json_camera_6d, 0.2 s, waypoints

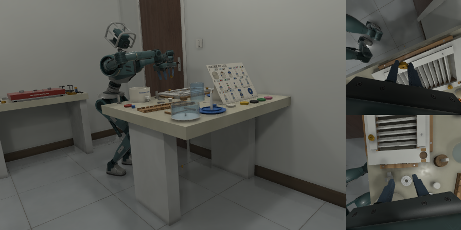R -79 -301 1980, 24 87 43, 76 11 -64, 48. L -16 -382 2324, 7 97 22, 100 -7 2, 24. Base. Camera 1055, -6 -97 -22
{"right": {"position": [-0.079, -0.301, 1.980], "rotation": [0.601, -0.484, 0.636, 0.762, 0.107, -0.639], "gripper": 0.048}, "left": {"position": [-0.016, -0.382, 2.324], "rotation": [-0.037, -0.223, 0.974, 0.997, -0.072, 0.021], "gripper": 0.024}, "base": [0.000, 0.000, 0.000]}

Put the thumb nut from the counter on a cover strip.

{"right": {"position": [-0.079, -0.301, 1.980], "rotation": [0.602, -0.483, 0.636, 0.761, 0.106, -0.640], "gripper": 0.048}, "left": {"position": [-0.013, -0.382, 2.324], "rotation": [-0.054, -0.216, 0.975, 0.996, -0.081, 0.037], "gripper": 0.000}, "base": [0.000, 0.000, 0.000]}
